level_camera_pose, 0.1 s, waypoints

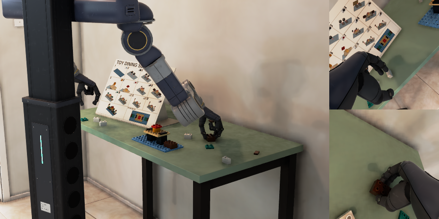R 185 632 2055, 0 100 0, 97 0 24, 25, tips 15 27 124, 23 68 125, 6 68 125, -10 41 62, -21 40 57. L -347 526 2239, 0 100 0, -93 0 -37, 41, tips 15 -18 124, 24 -75 126, 7 -75 126, -10 -40 66, -21 -39 60. Base. Camera 1413, 0 24 97, 100 1 0
R546658764500600500597500524025t500500500i500500500m500500500r500500500l500500500 L413632810500600500407500463041t500500500i500500500m500500500r500500500l500500500 B500500500

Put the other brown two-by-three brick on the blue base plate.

R546658764500600500597500525011t503533486i498483495m500484493r500500496l500500497 L413632810500600500407500465042i499500500
